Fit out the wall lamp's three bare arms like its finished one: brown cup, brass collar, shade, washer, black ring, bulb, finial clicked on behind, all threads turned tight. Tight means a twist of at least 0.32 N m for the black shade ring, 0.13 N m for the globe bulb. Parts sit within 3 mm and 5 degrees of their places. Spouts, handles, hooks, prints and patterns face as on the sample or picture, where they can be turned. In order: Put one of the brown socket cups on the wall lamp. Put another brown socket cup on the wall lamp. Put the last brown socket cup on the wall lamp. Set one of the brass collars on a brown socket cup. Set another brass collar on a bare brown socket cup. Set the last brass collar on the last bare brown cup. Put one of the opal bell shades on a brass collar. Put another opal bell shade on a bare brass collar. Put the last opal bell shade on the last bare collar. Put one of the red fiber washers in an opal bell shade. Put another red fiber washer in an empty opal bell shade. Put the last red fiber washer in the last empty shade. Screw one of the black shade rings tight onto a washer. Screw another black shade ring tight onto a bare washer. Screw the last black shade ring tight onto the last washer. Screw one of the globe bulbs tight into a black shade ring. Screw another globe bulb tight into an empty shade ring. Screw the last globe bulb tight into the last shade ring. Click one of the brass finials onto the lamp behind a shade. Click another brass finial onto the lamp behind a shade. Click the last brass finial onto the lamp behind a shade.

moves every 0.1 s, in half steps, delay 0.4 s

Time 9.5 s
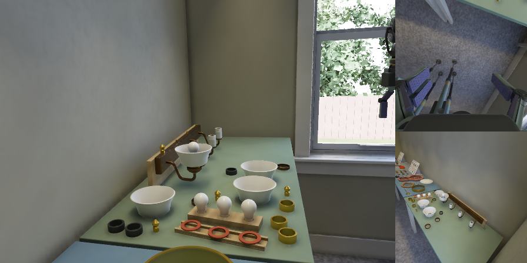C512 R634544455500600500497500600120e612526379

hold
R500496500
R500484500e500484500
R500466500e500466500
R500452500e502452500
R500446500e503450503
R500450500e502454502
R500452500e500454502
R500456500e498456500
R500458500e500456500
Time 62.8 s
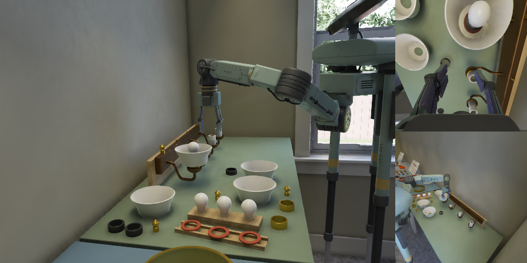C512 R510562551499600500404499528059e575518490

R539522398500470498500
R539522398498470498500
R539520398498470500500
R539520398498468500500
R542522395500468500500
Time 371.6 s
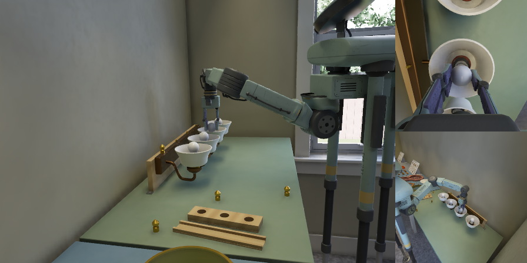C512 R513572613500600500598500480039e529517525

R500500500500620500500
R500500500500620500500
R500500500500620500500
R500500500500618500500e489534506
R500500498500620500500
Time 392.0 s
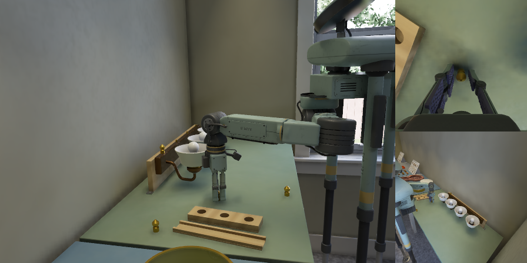C512 R511607493500600500484500599032e586548443

hold
R500500500500500500492
hold
hold
hold
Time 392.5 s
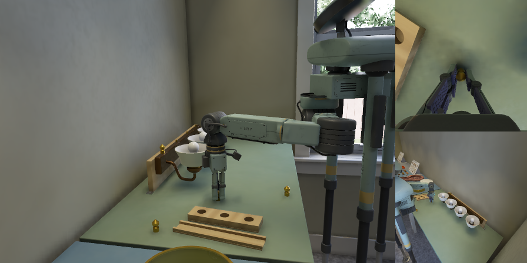C512 R511607493500600500484500599018e586548443

R500486500
R500470500
R500442502
R499420506
R495402511
R492392519
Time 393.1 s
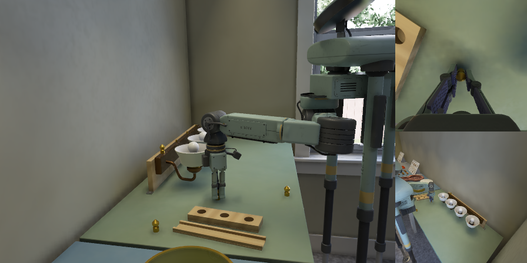C512 R511605493500600500484500599017e586548443

R488392528
R484398535
R477406548
R472414561
R465430576
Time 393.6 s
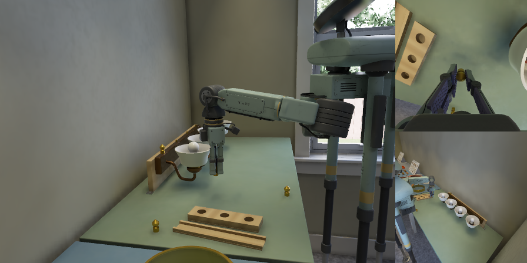C512 R509582495500600500484500599017e584537445

R460444589
R456466597
R455482601
R455496603
R453504602e434484567
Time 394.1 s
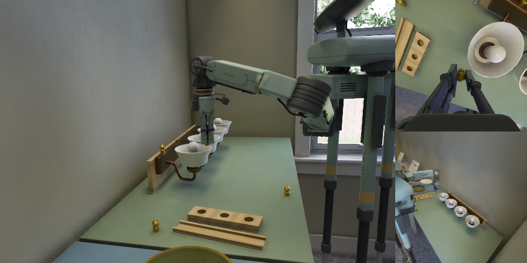C512 R503560511501600500484500599017e572524454

R453508602
R455508603
R455510603
R453510602
R453512600
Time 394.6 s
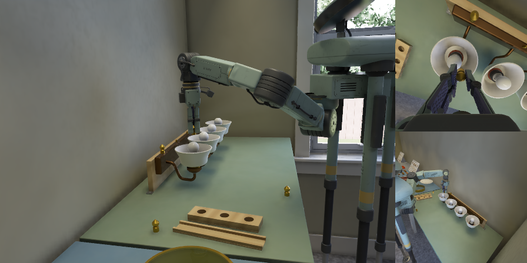C512 R491557536501600499484501599017e553518471

R453514600
R457518595
R461520584
R473520558
R483518531
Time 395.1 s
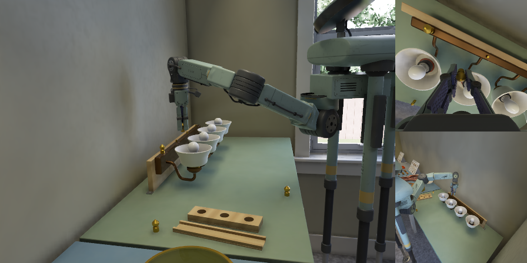C512 R479560563501600500484501599017e537518493

R491512512
hold
hold
R500500500
hold
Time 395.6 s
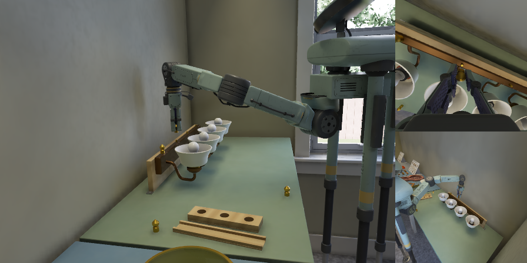C512 R472564579500600500484500599017e529521511

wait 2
R500508500
R500518500
R498532500
R498538500
R498536500
R500526500
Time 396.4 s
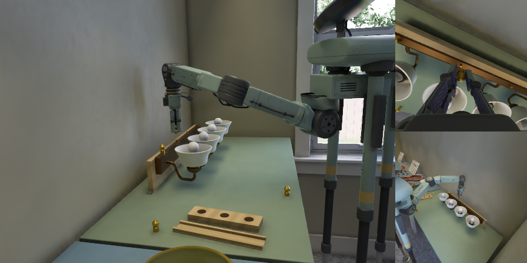C512 R472566579500600500484500599017e528522511

R500518500
R500516500
R500510500
R500504500
hold
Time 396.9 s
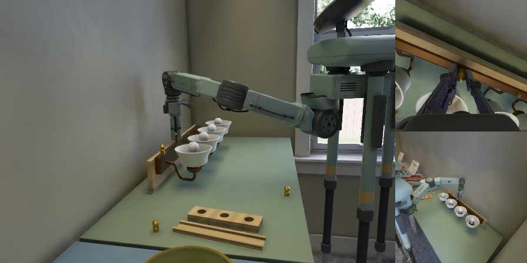C512 R472574579500600500484500599017e527525510

hold
R500510500
R500518500
R500526500
R500534500
R498540500
R498544500
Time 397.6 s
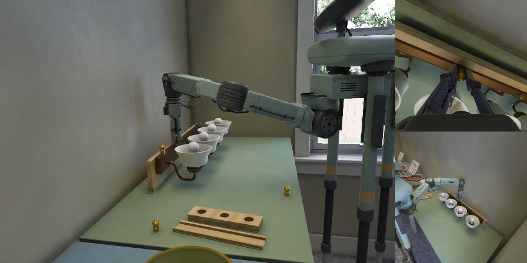C512 R472575579500600500484500599017e527526509

R498546500
hold
hold
hold
R498532500
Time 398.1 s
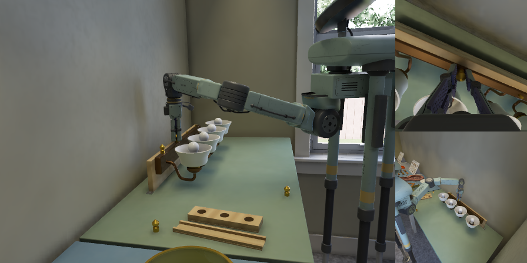C512 R472575579499600501484499599017e527527509

R498518500
R498506500498500498504
R500496500
R500494500
hold
hold
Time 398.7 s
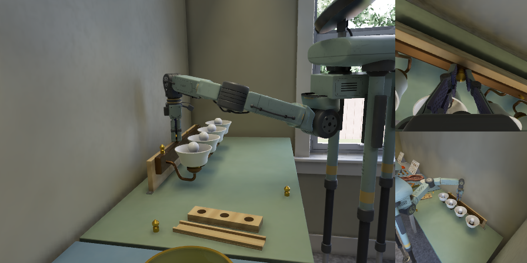C512 R472576579499600500484500599017e527527509

hold
hold
R500494500500500500510
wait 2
R500500502498500500500
hold
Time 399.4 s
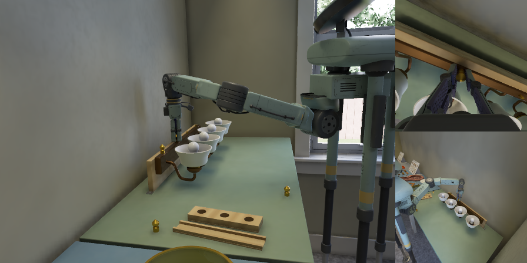C512 R472576579500600500484500599017e527527508

hold
R500502498
hold
hold
hold
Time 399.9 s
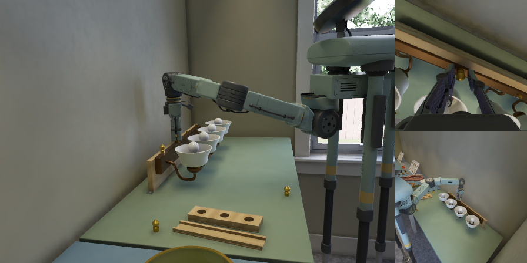C512 R471575579500600500484500599027e527526509

R500486500
R500470498
R501442488500498500500
R498422473500496500500
R496422444500492500500
R494440417500488500504e528466457
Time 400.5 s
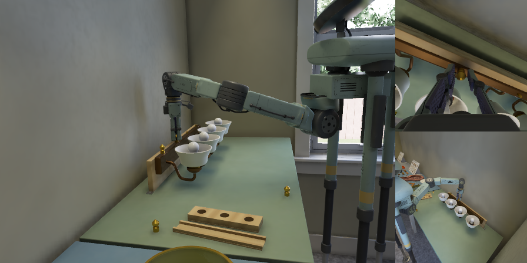C512 R471573579500600500484500599027e527526509

R493472394500484500500
R494498388500484500500
R494516388500484498500
R492520388500484500500
R492522386500484500500
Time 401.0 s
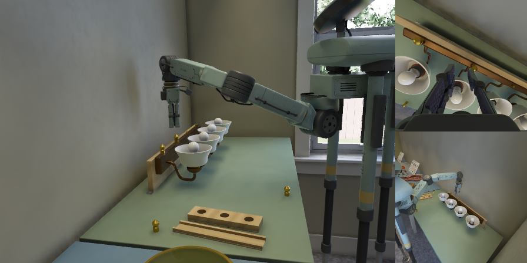C512 R471557566500600500477500597031e532518505

R493522384498484500500
R493522384498484500500
R492522386498484500500
R494520386500484500500
R494520386500484500500
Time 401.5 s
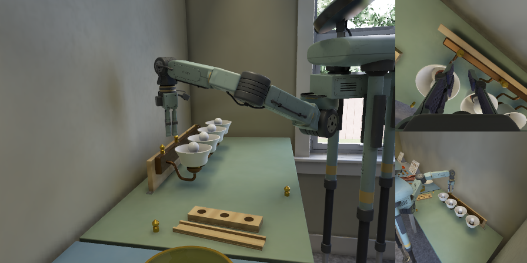C512 R469560537499600501464499593031e540519486

R493520384500484500500
R492520388500484500500
R492520388498484500500
R492522386498484500500
R494524386500484500500
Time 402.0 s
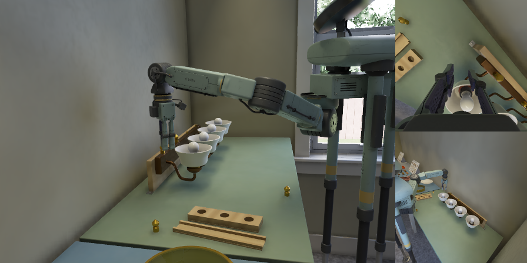C512 R467566507500600500451499587031e548523473

R494526386500484500500
R494532390498484500500
R493540392498484500500
R492550398498486502500
R494562407500486502500
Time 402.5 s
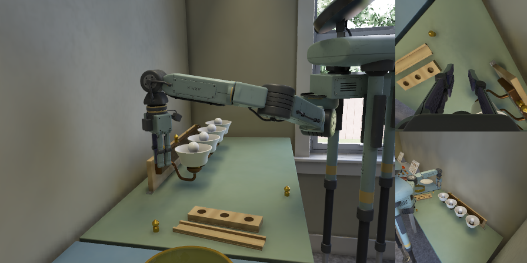C512 R466571478500600501439499579031e553528466

R494574423500488500500
R496580444500492500500
R496564472498496502500
R498540489
R500518498
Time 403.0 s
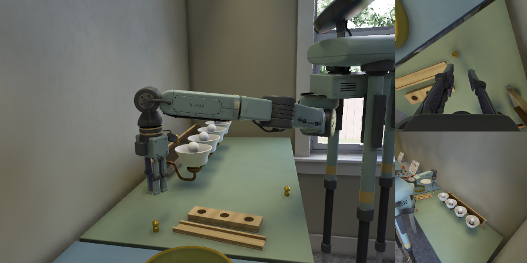C512 R464584452500600501429499570031e553535463

R500508500
hold
R500502500
hold
hold
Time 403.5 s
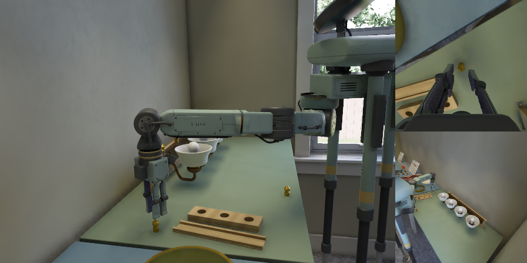C512 R464596446500600500427500568031e553542461

hold
R500510500
R498522500
R498540500
R498546502
R500542500
R500528500
R500516500
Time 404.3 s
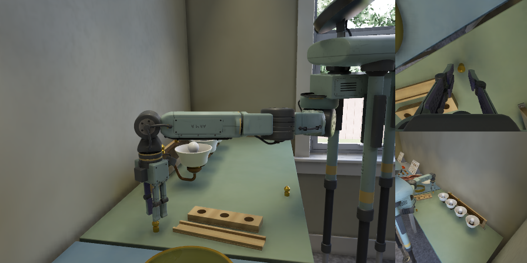C512 R464598446500600500427500568031e553543461

hold
hold
R500500500500500500480
hold
R500500500
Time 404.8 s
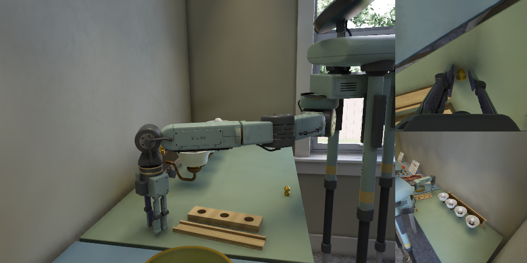C512 R463607446500600500427500568031e553547460

hold
hold
hold
hold
R500498500500500500492
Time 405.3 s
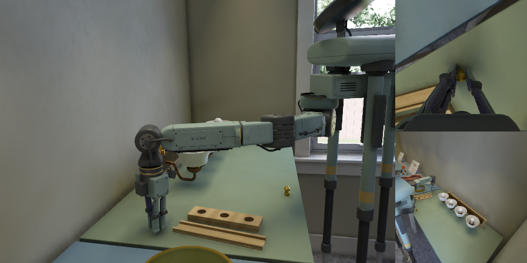C512 R463607446500600500427500568019e553547460

hold
hold
R500500500
hold
hold
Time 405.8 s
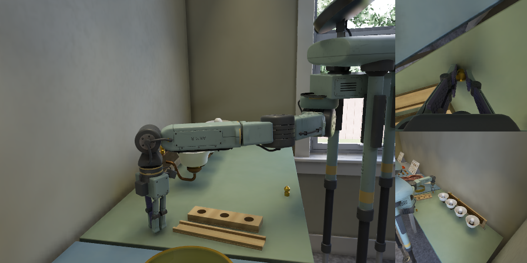C512 R463607446500600500427500568017e553547460

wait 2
R500486500
R502470502
R500440508
R503416515
R503400531500498498500
R506398546
R506408567500496500500e503444513
R508422577500496500500
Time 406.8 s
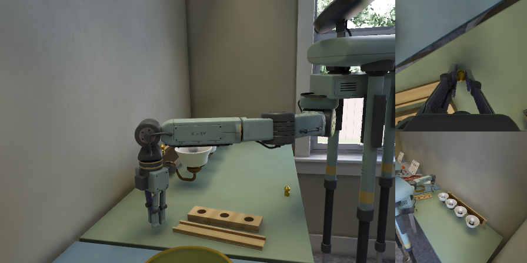C512 R463601447499600500427500568017e553544460

R511434590500496500500
R511448599502496498500
R513462607502494498500
R513474609502494498500
R512480611500494500500
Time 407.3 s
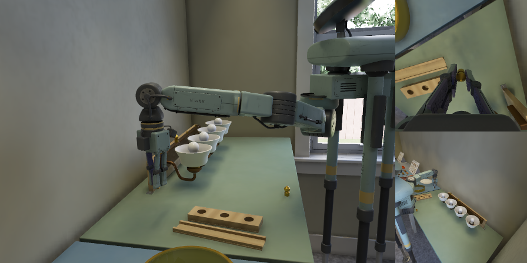C512 R465577460499600499425500566017e554531463

R510484611500494500500
R511486617502494500500
R511486615502494498500
R513486616500494500500
R514486614500494500500e477478538
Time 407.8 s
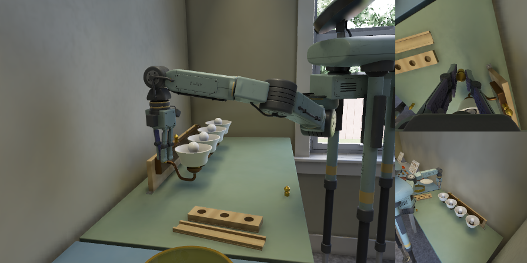C512 R468568487500600499422500563017e554524466

R513486616502494500500e476476542
R512486611502494498500
R512486613e463500545
R512488613500496500500e457514548
R512488613500494500500
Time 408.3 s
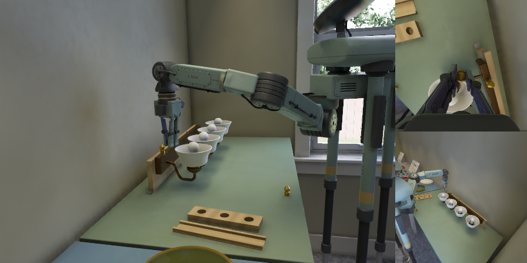C512 R471564516500600499419500559017e549519474

R511486615500494500500
R511484615502494500500
R512486613502494500500
R513488609500494500500
R514486614500494500500
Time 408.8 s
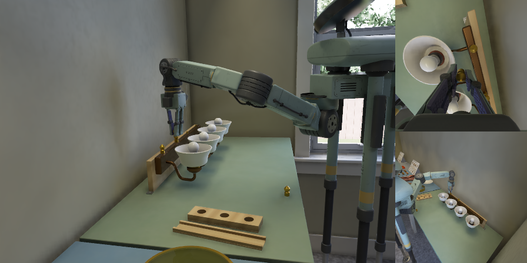C512 R474561545500600500416500555017e540518487

R514486614500494502500
R512488613502494502500
R511490615502494500500
R511494615502494500500
R512502611500494500500
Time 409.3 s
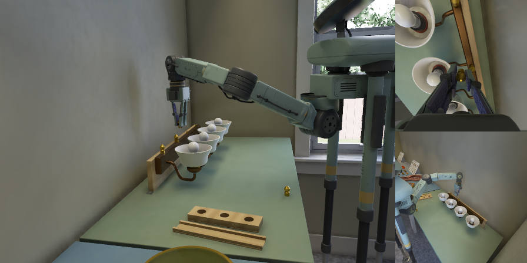C512 R477557575501600499413501550017e533516506

R512510611
R511526599500496502500
R508540584502496502500
R505542552
R503534523502498500500
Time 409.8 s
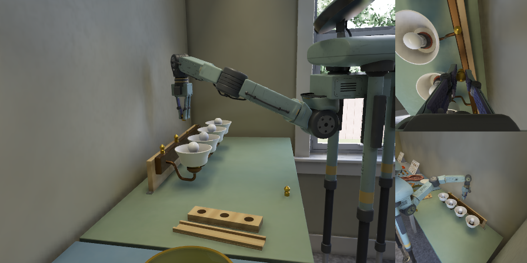C512 R481555604501600500411501545017e529516531

R501518504
hold
R500502500
hold
hold
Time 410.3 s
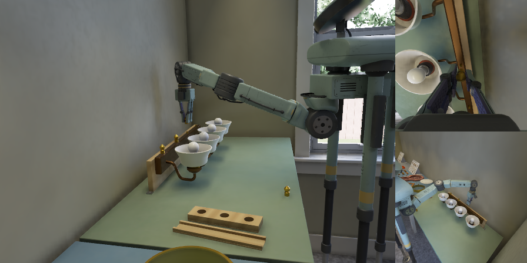C512 R483564622500600500410500543017e528521546

hold
hold
R500508500
R500518500
R498532500
R500538500
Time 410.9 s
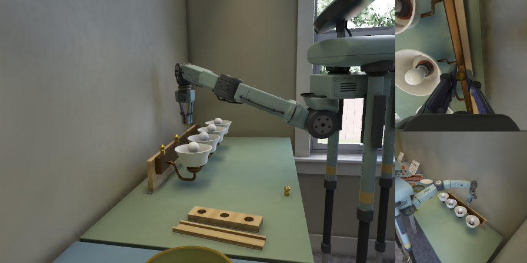C512 R483565621500600500409500542017e528521545

R500534500
R500526500
R500520500
R500516500
R500510500
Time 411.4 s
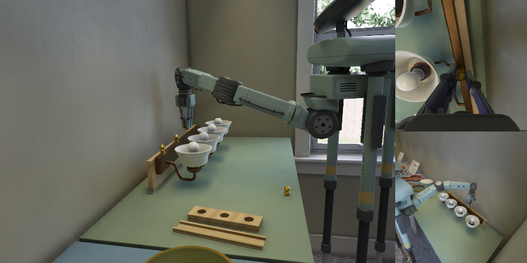C512 R483571622500600500409500542017e527524544

hold
hold
R500510500
R500516500
R500524500
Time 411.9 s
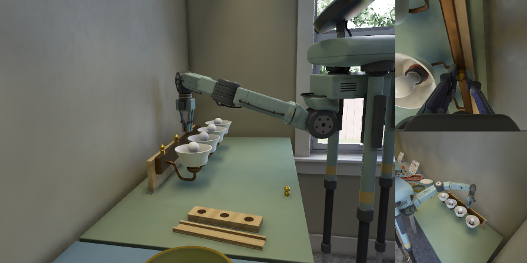C512 R483575621500600500409500542017e526526543

R500534500
R500540500
R500544502
R500546502
hold
hold
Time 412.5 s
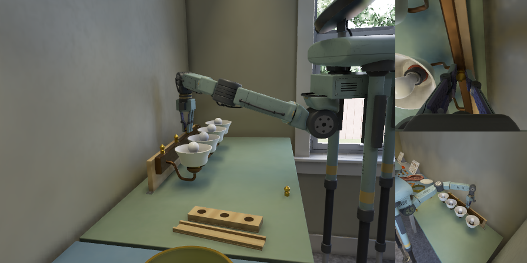C512 R483575621499600501409499542017e526526542

hold
R500532500
R500518500497500497504
R500506500
R500496500
R500494500
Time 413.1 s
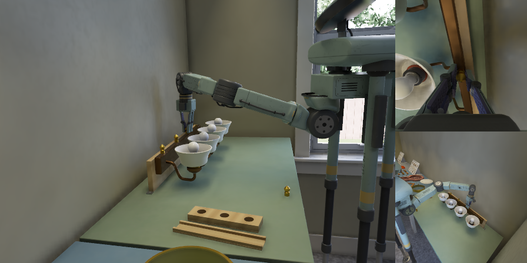C512 R483576621499600501409498542017e525526542

hold
hold
hold
hold
R500494500500500498510
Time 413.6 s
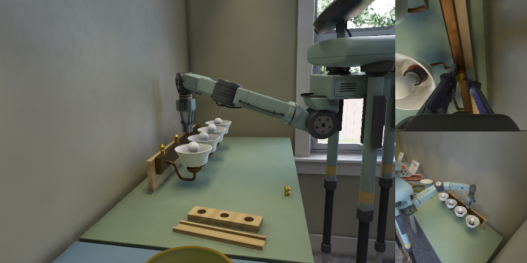C512 R483576621499600500409499542017e526526543

hold
R500494500
hold
hold
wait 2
R500490500
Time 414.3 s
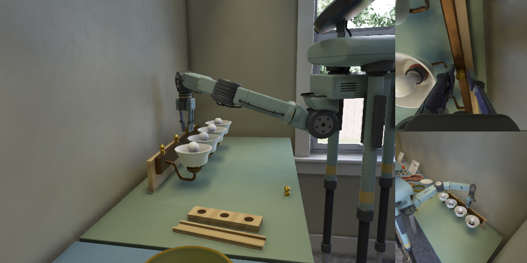C512 R483575621500600500409500542027e526526543

R500474498
R503448488
R508432473500502500500
R514434446e513456450
R522452421500502500504
R524474409500502500500
R523492415e499506410
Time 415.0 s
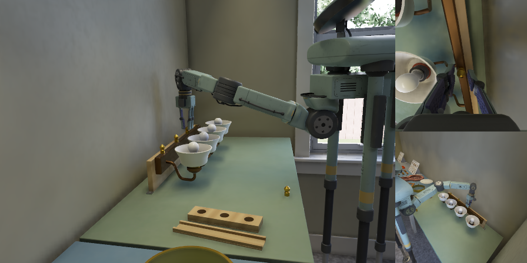C512 R483570621500600500409500542027e527523543

R519500434498502498500e497516432
R511504459498502498500
R506502481
hold
hold
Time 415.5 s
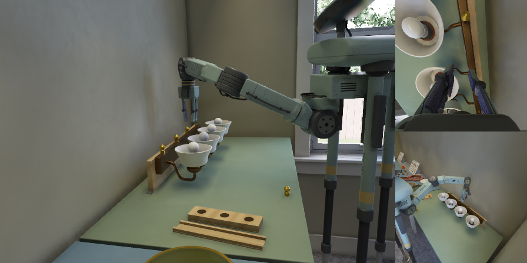C512 R488559603499600500410499544031e529516524

hold
hold
hold
B499497502
B496492504
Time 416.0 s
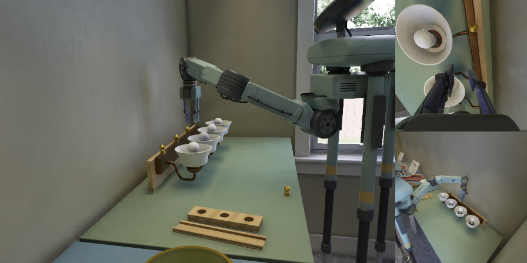C512 R489559597500600500411500545031e529517518

B493486508
B491480511
B488474514
B486469516
B484464519
B483461521
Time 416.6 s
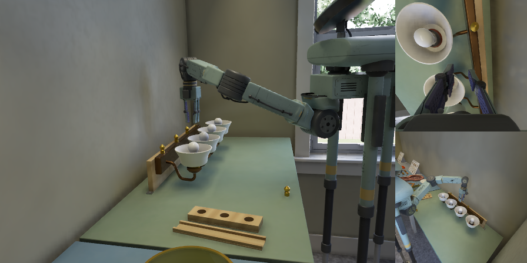C512 R490559598500600500410500544031e531517520

B481458523
B480456524
B480456524
B481456524
B481456523
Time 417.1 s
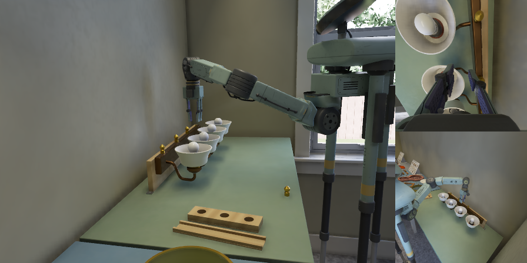C512 R493559603500600500408500538031e538517528

B481457523
R500500500 B482460521
B483462521
B485466518
B487472515
